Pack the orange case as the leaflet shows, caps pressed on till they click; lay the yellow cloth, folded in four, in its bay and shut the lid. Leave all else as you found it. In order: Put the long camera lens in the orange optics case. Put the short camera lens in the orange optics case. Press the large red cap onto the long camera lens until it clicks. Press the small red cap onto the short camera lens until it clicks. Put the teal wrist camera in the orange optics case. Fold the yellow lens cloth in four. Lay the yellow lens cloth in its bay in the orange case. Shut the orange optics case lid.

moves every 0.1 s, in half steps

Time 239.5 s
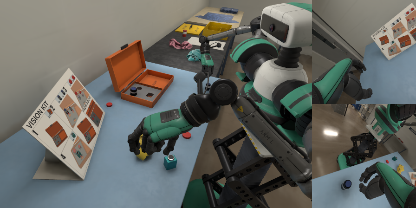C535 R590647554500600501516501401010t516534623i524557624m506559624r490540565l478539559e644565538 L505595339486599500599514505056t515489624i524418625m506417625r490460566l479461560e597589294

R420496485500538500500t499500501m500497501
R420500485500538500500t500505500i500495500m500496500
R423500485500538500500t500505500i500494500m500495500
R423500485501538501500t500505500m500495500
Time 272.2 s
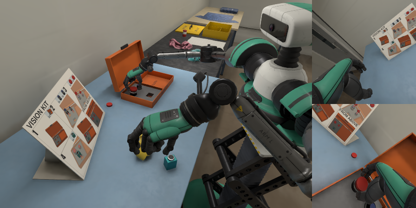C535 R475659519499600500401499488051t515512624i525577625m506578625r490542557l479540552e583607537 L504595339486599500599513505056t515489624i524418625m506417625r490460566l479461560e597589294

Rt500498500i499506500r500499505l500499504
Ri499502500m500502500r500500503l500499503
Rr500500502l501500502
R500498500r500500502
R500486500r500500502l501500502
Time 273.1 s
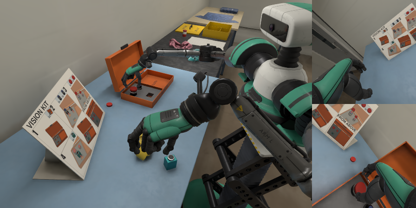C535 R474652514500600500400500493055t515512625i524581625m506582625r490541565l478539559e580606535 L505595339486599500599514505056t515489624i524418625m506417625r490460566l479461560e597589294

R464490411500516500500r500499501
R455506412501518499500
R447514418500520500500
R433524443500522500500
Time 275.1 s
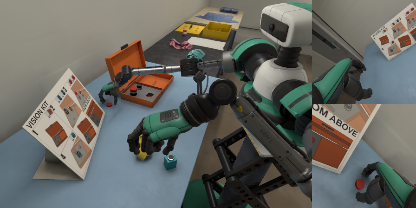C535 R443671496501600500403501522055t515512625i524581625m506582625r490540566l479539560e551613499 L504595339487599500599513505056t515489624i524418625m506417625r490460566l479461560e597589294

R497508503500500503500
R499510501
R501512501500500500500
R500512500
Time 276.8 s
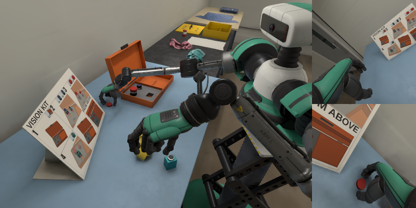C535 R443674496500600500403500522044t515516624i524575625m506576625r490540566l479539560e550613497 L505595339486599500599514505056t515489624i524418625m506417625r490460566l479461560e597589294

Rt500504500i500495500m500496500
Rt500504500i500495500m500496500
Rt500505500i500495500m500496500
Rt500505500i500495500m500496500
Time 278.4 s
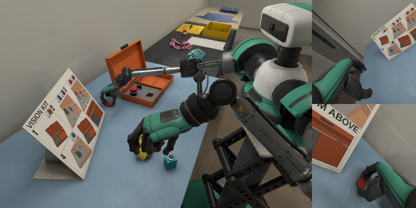C535 R443674496500600500403500522027t515524624i524566626m506565625r490540562l479539556e550613497 L505595339486599500599514505056t515489624i524418625m506417625r490460566l479461560e597589294

Ri499491498r500500497
Rr500500497l500500498
R501496501
R501474501
R506450500r500501498l500501499
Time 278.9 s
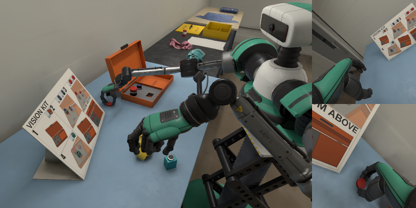C535 R443672496500600500403500522027t515524624i524566626m506565625r490540558l479539553e551613498 L504595339487599500599513505056t515489624i524418625m506417625r490460566l479461560e597589294

R525432493
R552430487
R574438483t502515496r499501499l500501499
R585450482
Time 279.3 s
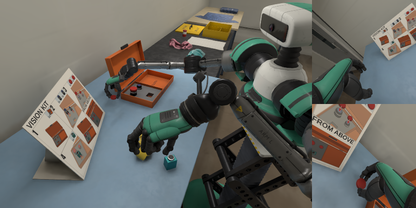C535 R452658494499600500403499522027t515524624i524566626m506565625r490541557l479540552e558614512 L504595339487599500599513504056t515489624i524418625m506417625r490460566l479461560e597589294

R589458499e558494573
R585462522499500499500m500493497r500502499l500501499e561484573
R572472554
R558484576
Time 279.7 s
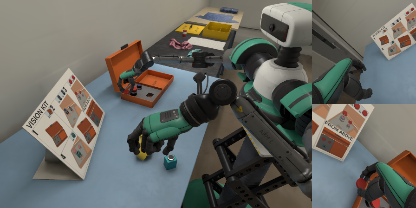C535 R470650498499600501403499522027t515524624i524566626m506565625r490543556l478542551e571612527 L505595339487599500599513504056t515489624i524418625m506417625r490460566l479461560e597589294

R543488590
R536492594500500497500
R534494597
R534496597
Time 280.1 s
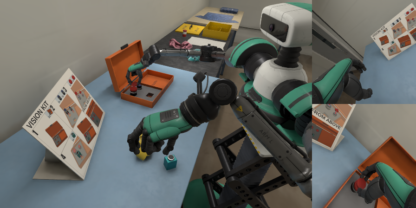C535 R478648518499600500403499522027t515524624i524566626m506565625r490543556l478542551e583606537 L504595339487599500599513504056t515489624i524418625m506417625r490460566l479461560e597589294

R532502596499500499500
R531508592
R521514575
R513516555
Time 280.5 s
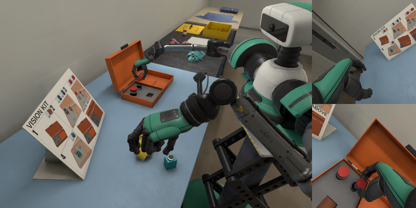C535 R484649537500600500403500523027t515524624i524566626m506565625r490543556l478542551e592600542 L505595339486599500599514504056t515489624i524418625m506417625r490460566l479461560e597589294

R507510528501500499500
hold
hold
hold
hold
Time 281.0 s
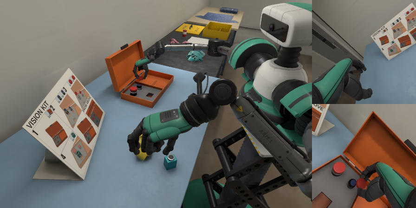C535 R485650540500600500403500523027t515524624i524566626m506565625r490543556l478542551e593599543 L504595339486599500599513505056t515489624i524418625m506417625r490460566l479461560e597589294

R494522495494500500500
R488544489487500499500
R488544489489500498500
R492530491491500498500
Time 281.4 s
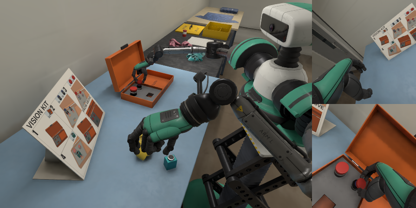C535 R483657539501600494403502522027t515524624i524566626m506565625r490543556l478542551e591603541 L504595339486599500599514504056t515489624i524418625m506417625r490460566l479461560e597589294

R497516495
R501504499499500501500
R501500501
hold
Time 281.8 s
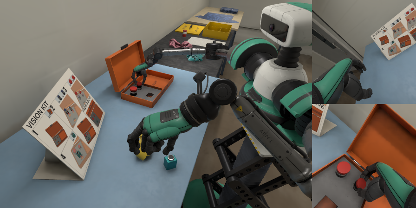C535 R483659538501600492403503522027t515524624i524566626m506565625r490543556l478542551e591604541 L505595339486599500599514504056t515489624i524418625m506417625r490460566l479461560e597589294

Rt503519496i498490497m500492497
R500504500t504528491i497485495m499488495l500500501
R500508500t504532489i497483494m499486494
R500510500t503532489i497482494
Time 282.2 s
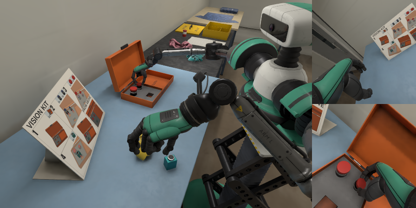C535 R483660538501600492403503522026t516524624i524566626m506564625r490543556l478542551e590604541 L504595339487599500599513505056t515489624i524418625m506417625r490460566l479461560e597589294

R500510500l501500500
R500510500
R500512500e497496500
R500512500
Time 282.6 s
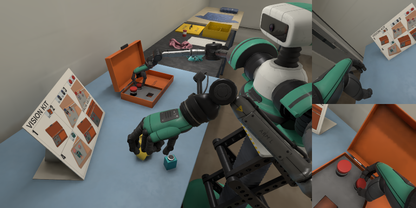C535 R483662538500600492403502522025t516524624i524565626m506564624r490543556l478542551e590604541 L505595339486599500599514504056t515489624i524418625m506417625r490460566l479461560e597589294

R500514500
R500520500
R500520500
hold
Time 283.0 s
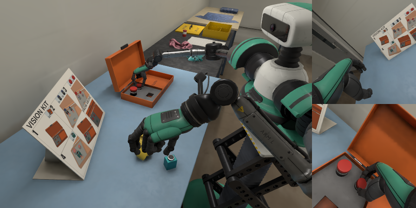C535 R483663538500600492403502522025t516524625i524565625m506563624r490543556l478542551e590604541 L505595338486599500599514504056t515489624i524418625m506417625r490460566l479461560e597589294

hold
R499502501500500500500
Rt502533488m500488496
hold
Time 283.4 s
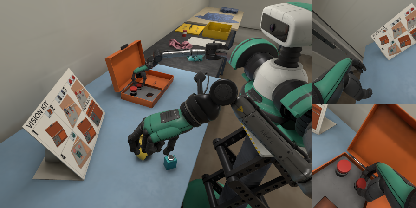C535 R482663538500600492403501522025t516524625i524565625m506563624r490543556l478542551e590604541 L505595339486599500599514505056t515489624i524418625m506417625r490460566l479461560e597589294

hold
hold
R500500500
hold
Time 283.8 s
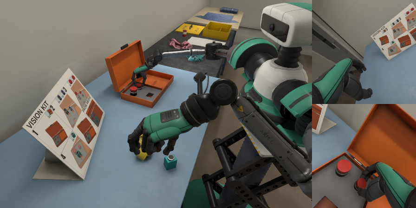C535 R483663538500600492403501522025t515524624i524565626m506564625r490543556l478542551e590604541 L505595339486599500599514505056t515489624i524418625m506417625r490460566l479461560e597589294

hold
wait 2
Rt501517496i499491498m500493498
Rt501500500i500499500m500499500
Rt500499500i500501500m500501500
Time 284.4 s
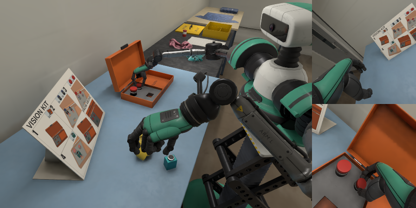C535 R483663538500600492403501522027t515523625i524565626m506564625r490543556l478542551e590604541 L505595339486599500599514504056t515489624i524418625m506417625r490460566l479461560e597589294

Rt500499500i500502500m500502500
Rt500499500i500503500m500503500
Rt500499500i500503500m500503500
Rt500494499i499508499m500508500r500498503l500498502
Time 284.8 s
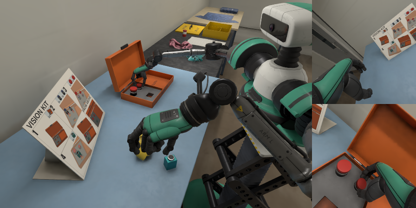C535 R483663538500600492403502522032t515521625i524568626m506567625r490543556l478542551e590604541 L504595339486599500599514505056t515489624i524418625m506417625r490460566l479461560e597589294

Rt500489499i499513499m500513500r500497504l501498503
Rt500486499i500516499m500517500r500499505l501498505
Rt500490500i500513500m501514500r500499503l500500504
Rr500500502l500500503
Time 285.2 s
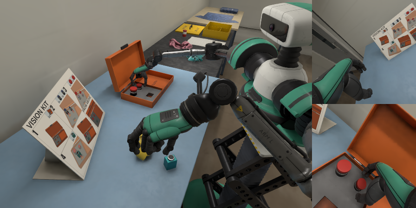C535 R483663538500600492403502522061t515508624i524584625m506584625r490541561l479539556e590604541 L504595339486599500599514505056t515489624i524418625m506417625r490460566l479461560e597589294

Rr500500502
Rr500500502l500500502
Rr500500502
R500490500499500499500r500500502l500500502
R501472501500500497500r500500502
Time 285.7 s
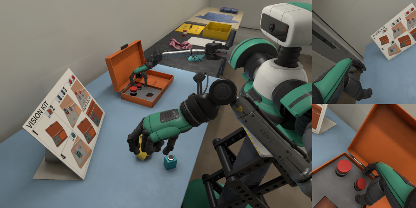C535 R483662538500600492403502522066t515506624i524587625m507587625r490541564l478540559e590604541 L504595339487599500599513505056t515489624i524418625m506417625r490460566l479461560e597589294

R506450487r500500502
R515434460500496500500
R523444432500492500500
R529470411503488500500
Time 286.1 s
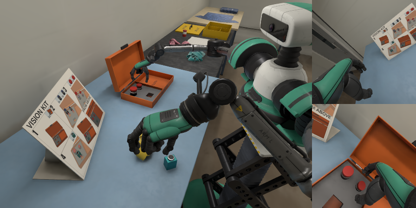C535 R485651530501600492402502520066t515506624i524587625m507587625r490540566l478540559e593599543 L504595339487599500599513504056t515489624i524418625m506417625r490460566l479461560e597589294

R532492398503486500500
R534500393500488500500l501499500
R532500395500488500500
R532500395500486500500
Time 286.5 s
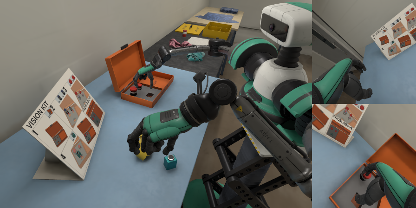C535 R492650508501600494401502511066t515506624i524587625m507587625r490540566l479539559e594599543 L504595339487599500599513505056t515489624i524418625m506417625r490460566l479461560e597589294

R534498393500486500500
R535498395500486500500
R532498395500486500500
R532498395500488500500e469528480
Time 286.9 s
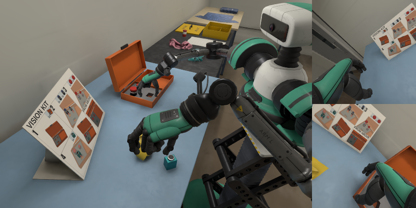C535 R499650485501600495400501500066t515506624i524587625m507587625r490540566l479539559e590604541 L505595339486599500599514505056t515489624i524418625m506417625r490460566l479461560e597589294

R532498395500488500500
R531498396501486501500
R532498395503486500500
R532498395501486501500
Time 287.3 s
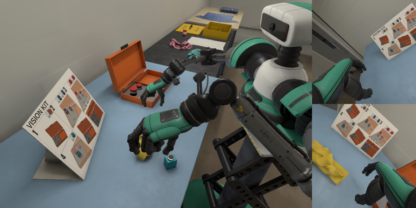C535 R506650463502600496400501491066t515506624i524587625m507587625r490540566l479539559e582612534 L505595339487599500599513505056t515489624i524418625m506417625r490460566l479461560e597588294

R532498395500488500500
R534498396500488500500
R532498395501486501500e447532439
R532498395501486501500e447528434
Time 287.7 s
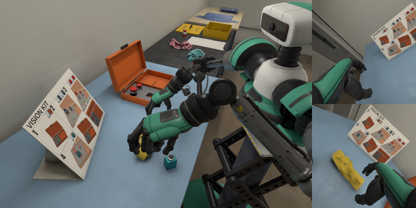C535 R513650440501600497402501481066t515506624i524587625m507587625r490540566l479539559e571620522 L505595339486599500599514505056t515489624i524418625m506417625r490460566l479461560e597589294

R532498395500488500500e451526426
R534498396501488499500
R534498396501486501500
R532500395501486501500
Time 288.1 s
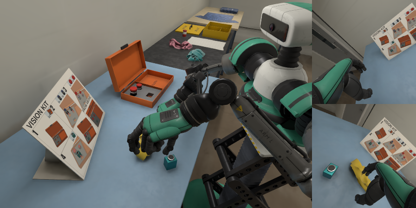C535 R520650417502600499404501472066t515506624i524587625m507587625r490540566l479539559e561626505 L504595339487599500599514505056t515489624i524418625m506417625r490460566l479461560e597589294

R532502395501486501500
R534508396500488500500
R528520415500490500500e483508432
R518532444500492500500
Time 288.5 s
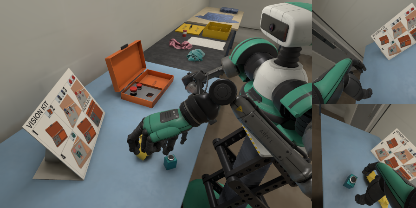C535 R527652396502600501407502463066t515506624i524587625m507587625r490540566l479539559e556628487 L504595339487599500599513505056t515489624i524418625m506417625r490460566l479461560e597589294

R508530473
hold
hold
hold
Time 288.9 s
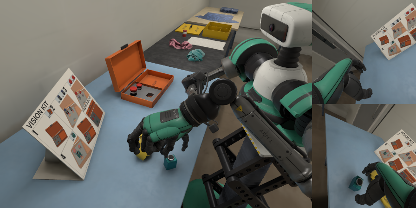C535 R528656393502600501408502462066t515506624i524587625m507587625r490540566l479539559e556629484 L504595339486599500599514504056t515489624i524418625m506417625r490460566l479461560e597589294

hold
R494530497499500501500t500506500i500494500m500495500
R488556495
R487556496500500503500m500495500
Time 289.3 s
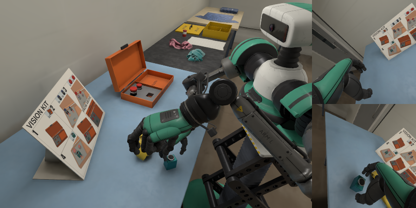C535 R526662392501600500408501462058t515510624i524583625m507584625r490540566l479539559e558631485 L505595339486599500599514504056t515489624i524418625m506417625r490460566l479461560e597589294

R491540498t500505500i500495500m500495500
R496522499t500504500i500495500m500495500
R497506500499500501500t500504500i500495500m500495500
Rt500504500i500495500m500495500
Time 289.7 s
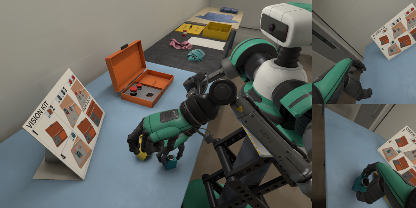C535 R525668392500600500408500461048t515515624i524577625m507578625r490540566l479539559e559633485 L504595339487599500599513505056t515489624i524418625m506417625r490460566l479461560e597589294

Rt500504500i500495500m500495500
Rt500504500i500495500m500495500
Rt500504500i500499500m500495500
Rt501505500i500498500m500498500
Rt501516497i499493499m499494498r500500498l500501498
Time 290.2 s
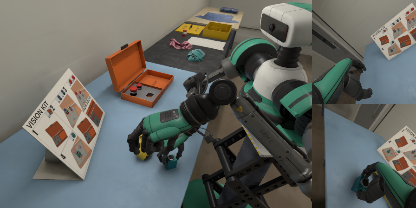C535 R525668392500600500408499461041t515517625i524574625m507573626r490540566l479539559e559633485 L504595339486599500599514505056t515489624i524418625m506417625r490460566l479461560e597589294

Rt502526494i499488497m499489496r500500497
Rt502528492i499486496m499487495l501500497
Rt503529492i499484496m500485495r500500497l501500497
Rr500500497
Rl500500498
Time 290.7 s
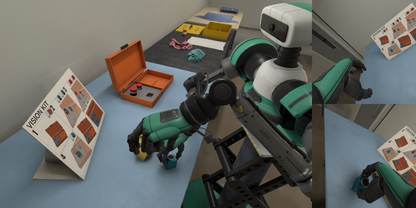C535 R525668392500600500408500461038t515519624i524572625m507573625r490540561l479539555e559633485 L504595339487599500599513505056t515489624i524418625m506417625r490460566l479461560e597589294

Ri498485497r500500497l500500498
R500486500
R501460501r500501497l500501498
R500434508e482476502
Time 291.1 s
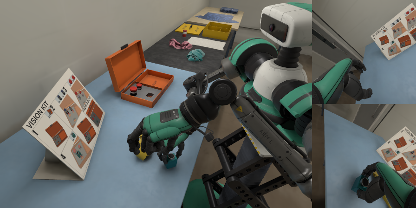C535 R525664392500600500408499462038t515519624i524572625m507572625r490540559l479540553e558632485 L504595339487599500599513505056t515489624i524418625m506417625r490460566l479461560e597589294

R497416521500496500500
R489424549500492500500r499501498l500501499
R485452577501486499500
R481476596501484499500
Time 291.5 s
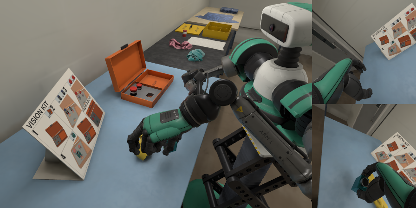C535 R523650401500600500410499456038t515519624i524572625m507572625r490542557l478541552e556626494 L504595338486599500599514504056t515489624i524418625m506417625r490460566l479461560e597589294

R480490603501482499500r500502499l500501499
R479496605501482501500e543470605
R479498605501482501500
R480498603501482499500
